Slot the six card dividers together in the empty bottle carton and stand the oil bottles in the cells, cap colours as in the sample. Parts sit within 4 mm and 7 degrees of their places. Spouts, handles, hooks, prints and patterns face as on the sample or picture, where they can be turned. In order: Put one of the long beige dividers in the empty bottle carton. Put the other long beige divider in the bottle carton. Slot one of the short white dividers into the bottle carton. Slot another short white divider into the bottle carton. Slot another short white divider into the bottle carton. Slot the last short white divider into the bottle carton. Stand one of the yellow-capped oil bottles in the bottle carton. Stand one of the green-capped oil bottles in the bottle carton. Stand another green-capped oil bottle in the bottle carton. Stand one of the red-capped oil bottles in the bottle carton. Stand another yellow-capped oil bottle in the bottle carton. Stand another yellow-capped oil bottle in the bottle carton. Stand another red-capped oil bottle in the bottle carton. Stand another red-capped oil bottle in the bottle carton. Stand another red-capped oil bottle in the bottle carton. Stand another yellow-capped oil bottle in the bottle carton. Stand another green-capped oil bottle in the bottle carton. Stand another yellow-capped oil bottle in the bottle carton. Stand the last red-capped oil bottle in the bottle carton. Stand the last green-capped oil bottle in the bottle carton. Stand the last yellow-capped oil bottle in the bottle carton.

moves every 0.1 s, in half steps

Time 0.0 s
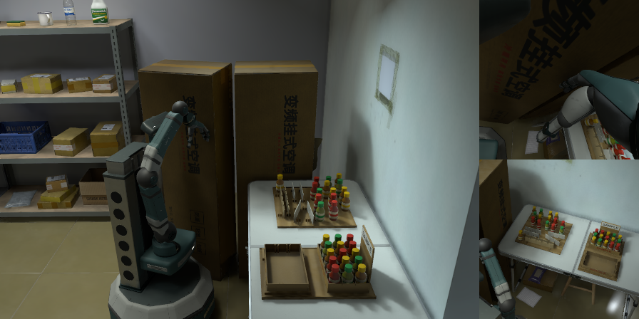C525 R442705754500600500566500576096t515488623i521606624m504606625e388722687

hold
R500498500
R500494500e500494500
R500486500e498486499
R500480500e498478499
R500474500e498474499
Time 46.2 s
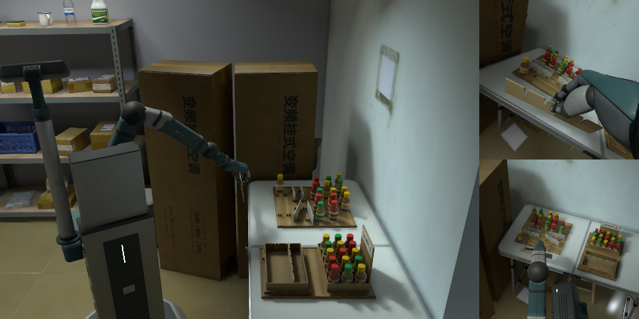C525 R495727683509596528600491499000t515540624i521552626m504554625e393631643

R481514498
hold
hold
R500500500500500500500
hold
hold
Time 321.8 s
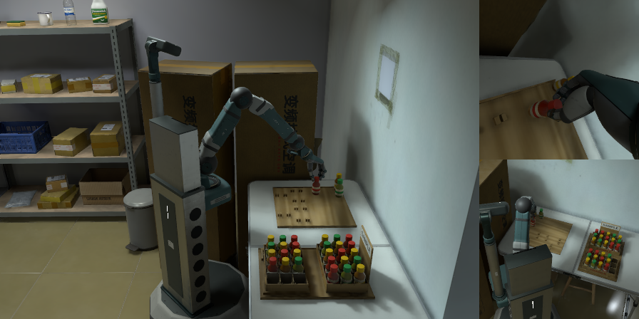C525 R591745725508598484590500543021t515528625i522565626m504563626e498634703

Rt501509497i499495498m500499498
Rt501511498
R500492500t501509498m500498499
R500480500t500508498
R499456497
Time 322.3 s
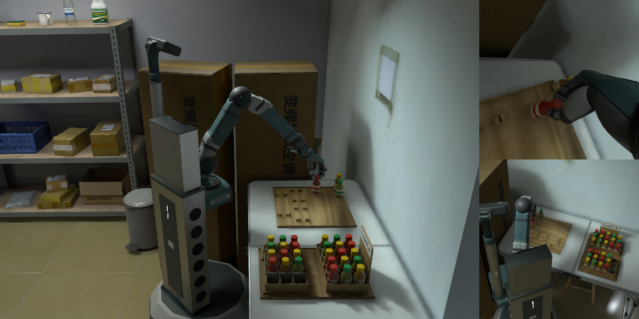C525 R591742725508598484590500543019t515530624i521565625m504564625e497633702

R498430495i500494499m500497499
R493412481500504500500t501509498
R487406466500508500500t501510498i500493499m500496499
R481414445500510500500i500493498
R474428427499514502500
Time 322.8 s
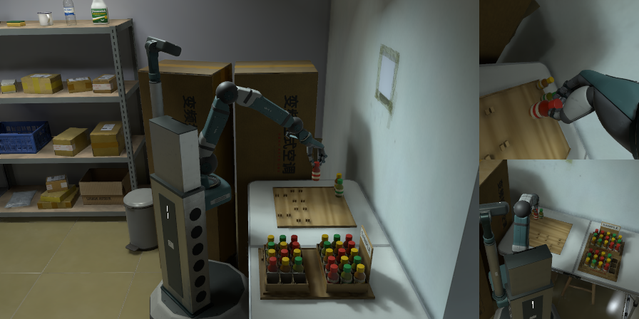C525 R587719715507598484593499538019t515530625i522564626m504564625e483626698

R468448411499518502500t501510497
R466466401500520500500
R464480396500522500500
R464490391499524502500
R462498390499524502500
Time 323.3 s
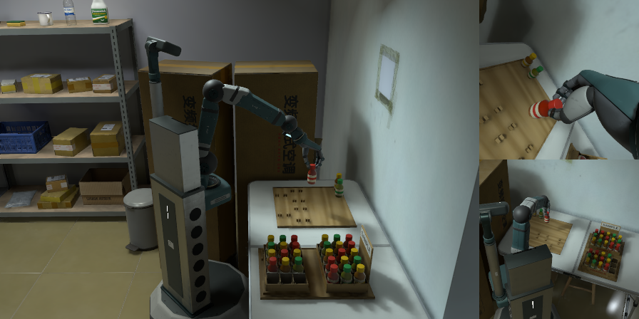C525 R578712689503599483598500518019t515530624i522564625m504564625e469623693

R460502390500526500500
R461502388498526499500
R461500388497526501500
R461500388499526502500
R458500389499528502500
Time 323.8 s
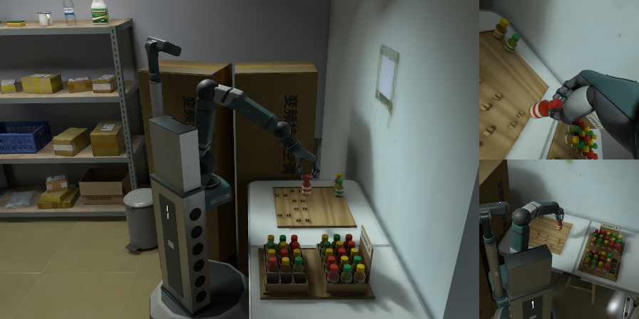C525 R567712661499599483600500493019t515530624i522564625m504564625e463622691

R457502388500528500500
R458502389498528499500
R459500387497526501500
R457500388497526501500
R455502387500528500500
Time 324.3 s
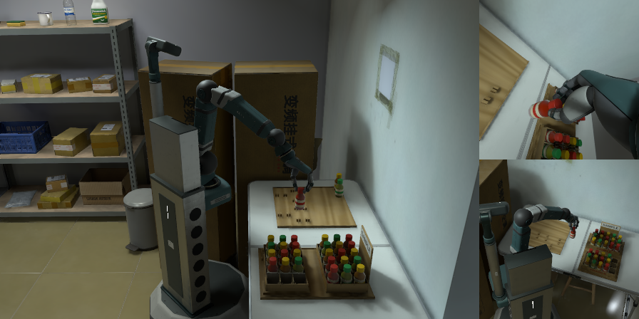C525 R557712633495599484595500468019t515530624i522564625m504564625e463622689

R457502388500528500500
R457500388497526501500
R454502389497524501500
R454500389497524501500
R454500389498524499500
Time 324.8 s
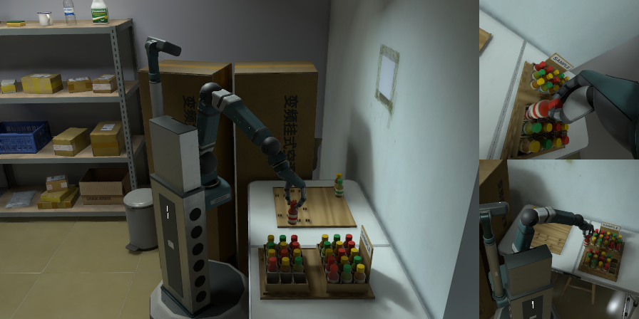C525 R546712604491599486584500446019t515530624i522564625m504564625e467623682

R454502389500522500500
R453502391499522502500
R453502391497520501500
R453500391498520499500
R452502393498520499500
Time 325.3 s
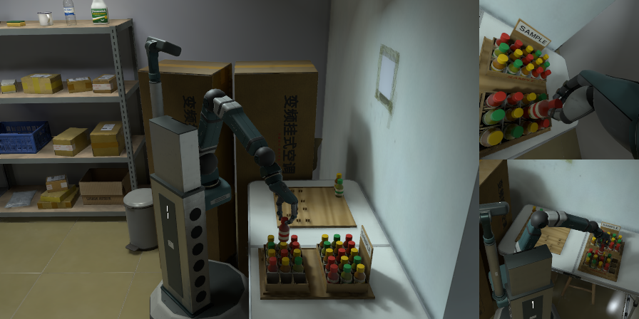C525 R534712575488599488572500430019t515530624i522564625m504564625e472627669

R452502393497518501500
R456506399497516501500
R462514410500514500500
R469528429500510500500
R478544452497506501500
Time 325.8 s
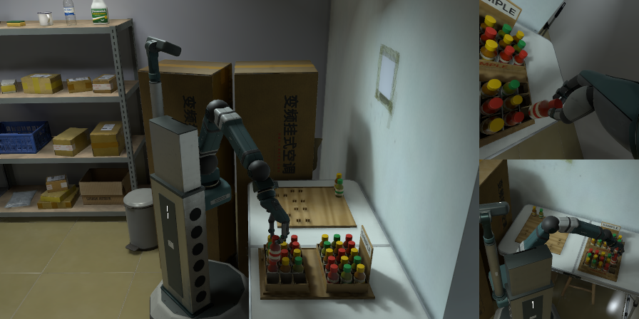C525 R525717552486599490563501422019t515530624i522564625m504564625e474633654

R486556474
R494560489498502499500
R497552497
R498536499
R500518500
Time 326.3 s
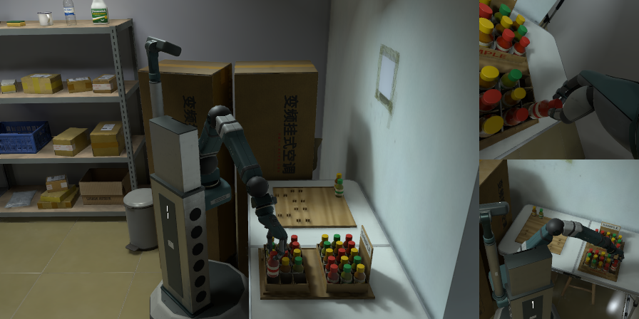C525 R524730550487599489562500421019t515530624i522564625m504564625e476638648

hold
hold
hold
R499504502
R499508502498500499500
R499510502499502497500
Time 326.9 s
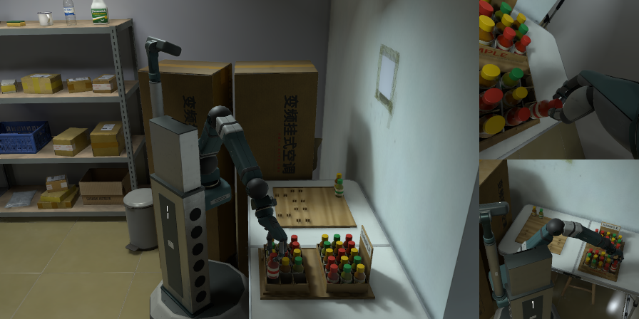C525 R524731550487598489561499421019t515530624i522564625m504564625e477638647

R499510502499502497500
R499512502499502497500
R499516502
R500528500
R500536500
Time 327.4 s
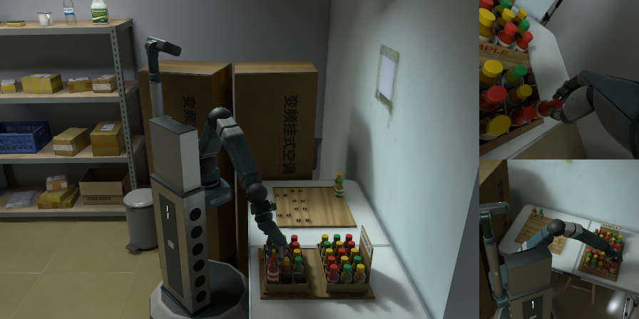C525 R524737550488599488560498420019t515530624i522564625m504564625e477639646

R500538500
R500536500
R500526500
R500516500
hold
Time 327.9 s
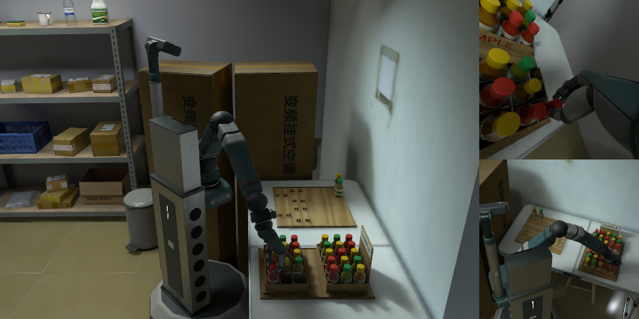C525 R524744550488599488560498420019t515530624i522564625m504564625e479642643

R500500500
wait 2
R500500500t500505499i499496499m500498499
Rt501500500i500499500m500499500
Rt500498500i500502500m500502500
Rt500496500i500504500m500505500
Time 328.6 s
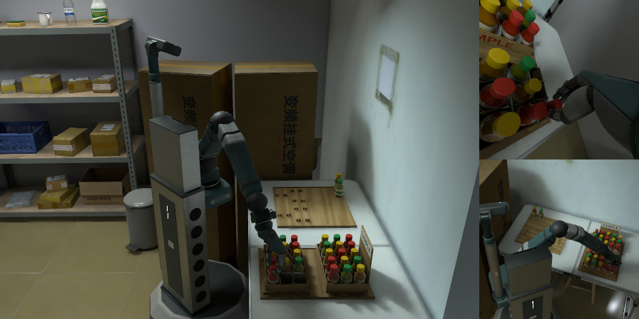C525 R524744550488599488560498420022t515528625i522566626m504565626e479642643

Rt500492500i500509500m500510500
Rt500492500m500508500
Rt500495500i500505500m500504500
Ri500501500
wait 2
R500492500
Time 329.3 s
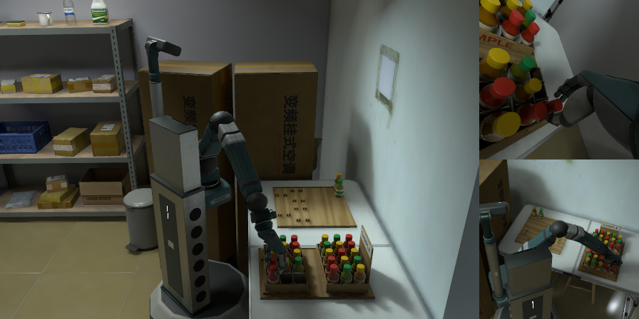C525 R524744550488599488560498420037t515521624i522573626m504573625e479642643

R500480500
R502464505
R506450511500498500500
R515446529500494500500
R529450553500490500500
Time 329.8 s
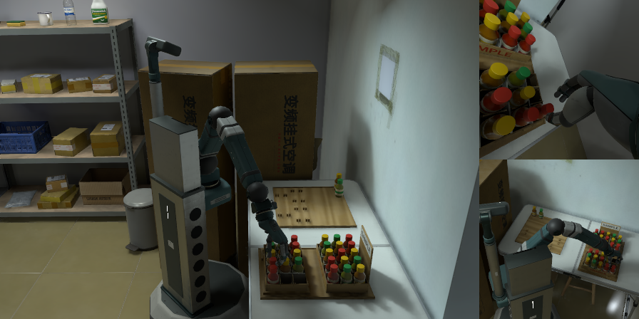C525 R525735552488599488561498421037t515521624i522573626m504573625e477637648

R542460572500486500500
R550474584500484500500
R555484591502482501500
R557490596502482501500
R557496596502480501500
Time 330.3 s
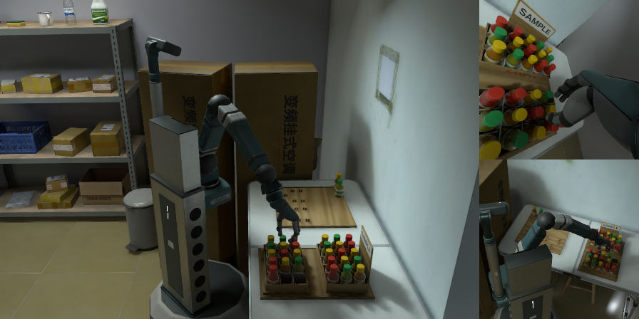C525 R537727574490599486572498431037t515521624i522573626m504573625e476630663

R558500595500480500500
R560500595500478500500
R559500597502478501500
R558500599502478501500
R558500599502476501500
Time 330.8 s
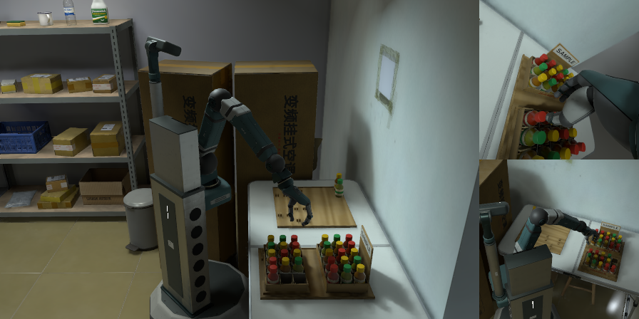C525 R553727602493598484586498449037t515521624i522573626m504573625e476627673

R559500597500476500500
R561500598500476500500
R560500600502476501500
R558500599502476501500
R558500599501476498500
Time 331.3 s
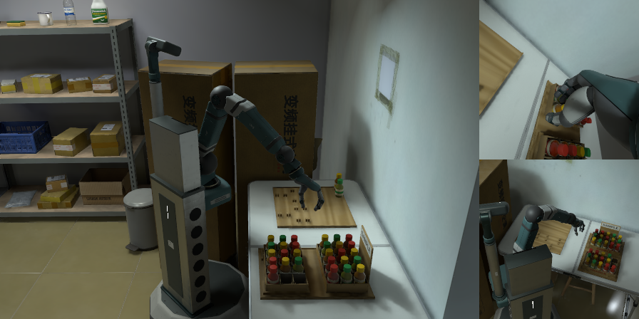C525 R568727628496598483595499470037t515521624i522573626m504573625e478626679

R558500599501476498500
R559500602502476501500
R558500599502476501500
R558500599500476500500
R557500601500478500500
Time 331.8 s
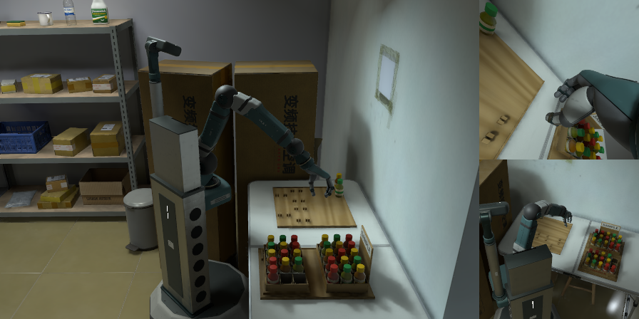C525 R581727651499598482599499490037t515521624i522573626m504573625e483627684

R557502601502478501500
R557500601500478500500
R556500600501478498500
R556500600501480498500
R556500598502480501500
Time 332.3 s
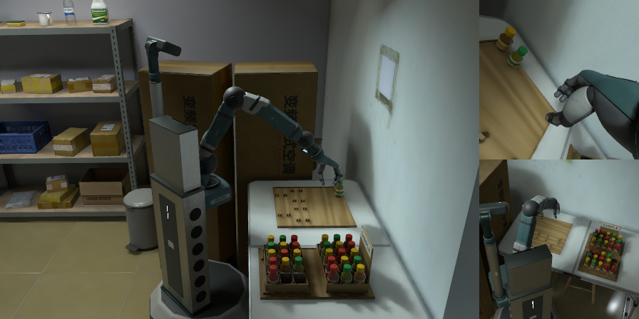C525 R598727680503598483599500513037t515521624i522573626m504573625e492630689

R556502598500482500500
R554506599500482500500
R554508599500482500500
R552514594501484498500
R549524586501486498500
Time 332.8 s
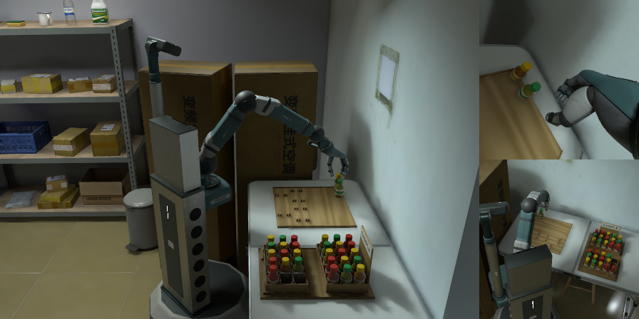C525 R612729706505598483595500530037t515521624i522573626m504573625e504637697

R537532569500488500500
R524540548
R514538526501496498500
R506528511
R500516504
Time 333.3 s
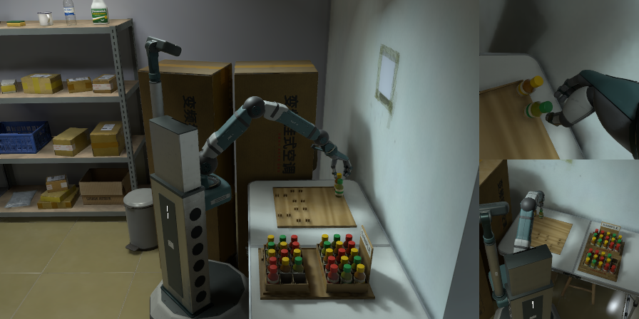C525 R619738717506598483593500536037t515521624i522573626m504573625e513644701

hold
hold
hold
R500508500
R500516500
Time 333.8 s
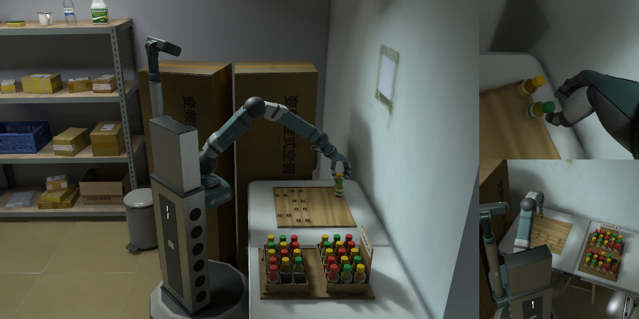C525 R619740717506598484593500536037t515521624i522573626m504573625e513645701

R500522500
R500524500
R500520500
R500514500
hold
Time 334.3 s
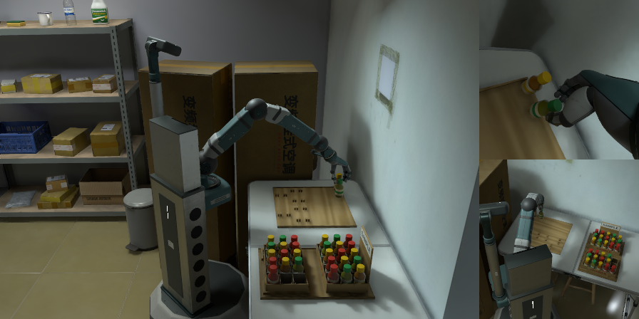C525 R619745717506598484593500536037t515521624i522573626m504573625e515647701

hold
R500500500
hold
Rt500506500i500494500m500495500
hold
Ri500494500m500495500
Rt500505500i500494500m500494500
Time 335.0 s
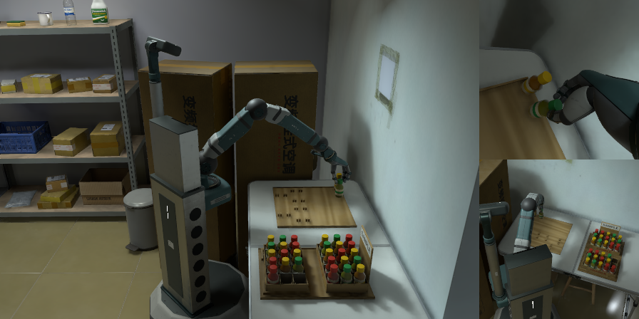C525 R619745717506598484593500536026t515526624i522567626m504568625e515647701

Rt500504500i500494500m500495500
Rt500504500i500494500m500494500
Rt500500499i500499500m500494500
Rt500501499i499497499m500499499
Rt501506499i499495499m500499499
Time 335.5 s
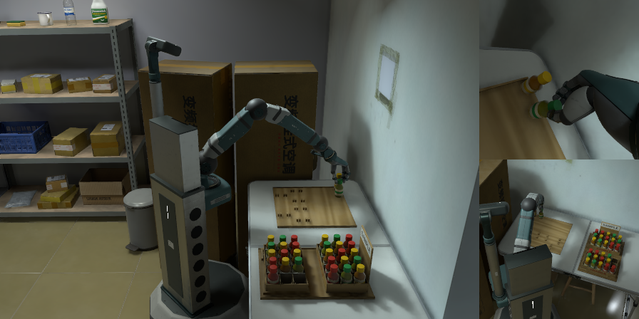C525 R619745717506598484593500536021t515526624i521563626m504562626e515647701

Rt501511498i499493498
R500498500
R500486500m501498499
R500470500
R497442497
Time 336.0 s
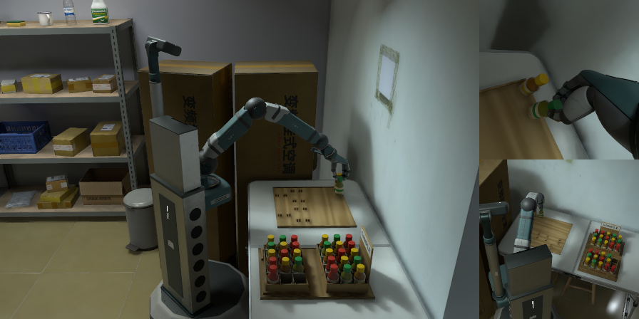C525 R619742717506598484593500536019t515528625i521563626m504563625e514646701

R494418489500502500500i500493498
R487406474500506500500t501511497i500492498m500497499
R480408458500508500500t501512497
R468420439500510500500
R461436423500514500500i499491497
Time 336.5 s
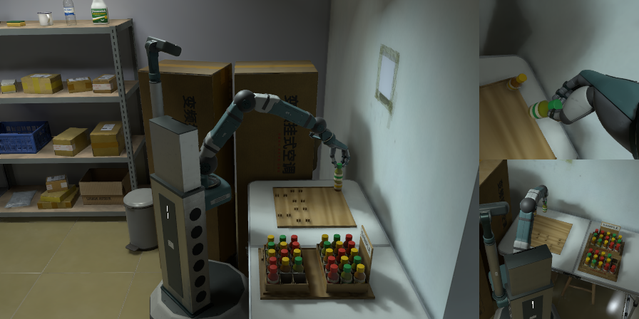C525 R613718706506598484596499530019t515529624i522563626m504563625e502636697

R457456410500516500500
R454474404499516502500
R451486401499518502500
R450492398500520500500
R450498398500520500500
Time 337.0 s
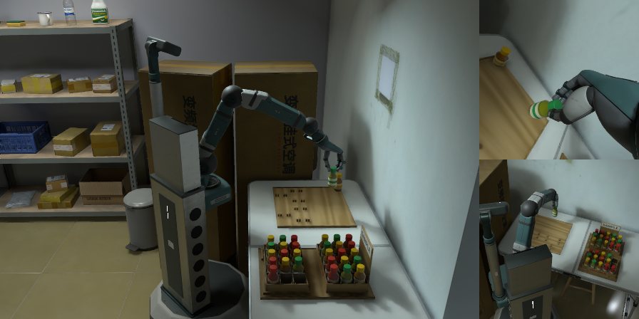C525 R600712680503599483599499512019t515529624i521563626m504563625e489629690

R451500396499520502500
R451500396499520502500
R451500396499522502500
R449498395500522500500
R451498396500522500500
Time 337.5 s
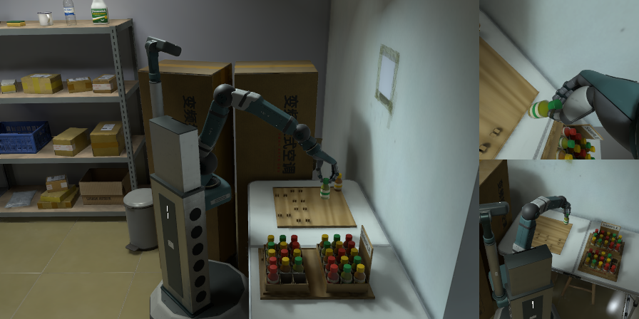C525 R586712653499599483600500492019t515529624i521562626m504563625e481626685

R449500395500522500500
R449500395500524500500
R449498395500524500500
R449498395497522501500
R449498395497522501500
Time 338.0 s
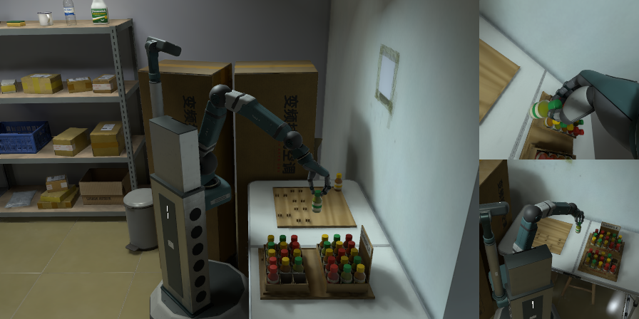C525 R573713626495599484595500470019t515529624i521562626m504563625e477625681

R449498395500524500500
R447500395500524500500
R447500395499522502500
R448500397497522501500
R446500396498522499500
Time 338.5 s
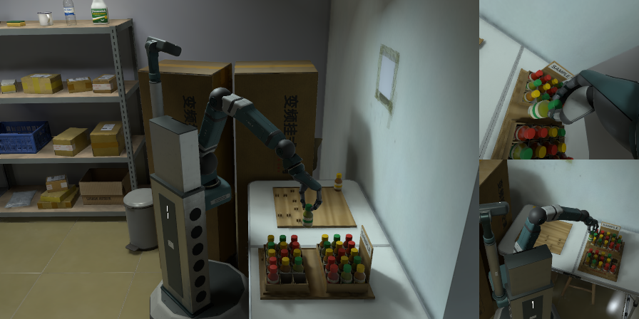C525 R560713599492599485587500450019t515529624i521562626m504563625e477627674

R446498396498522499500
R446498396499520502500
R446500396499520502500
R448500397498520499500
R447498399498518499500
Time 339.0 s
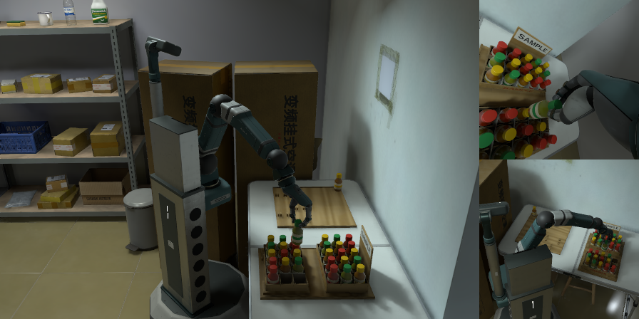C525 R546712571489599487575500434019t515529624i521562626m504563625e478630663

R446500401499516502500
R451508410499514502500
R461518423498512499500
R470534445498510499500
R480548467498506499500
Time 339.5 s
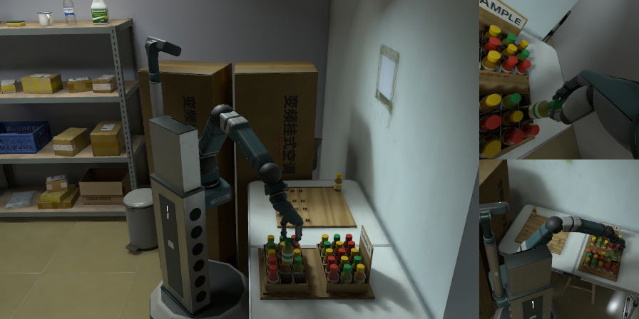C525 R537717552487599489567500426019t515529624i521562626m504563625e480637650

R490556484
R495558496
R498544499500500500500
R500526500
R500510500
